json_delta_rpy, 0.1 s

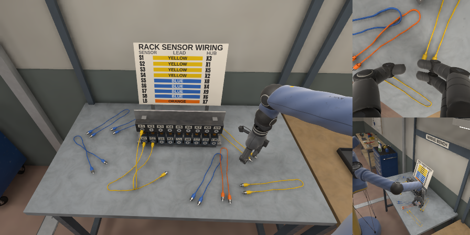R 681 -615 75, -1 0 -100, 69 -73 -1, 24, tips 0 -24 159, 15 22 160, -15 23 160. Base. Camera 157 -264 853, 72 -1 -70, -2 -100 0

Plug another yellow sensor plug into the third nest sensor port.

{"arm": {"position": {"x": 0.4, "y": -10.1, "z": -2.7}, "rotation": {"roll": -0.1, "pitch": 0.0, "yaw": -2.5}}}
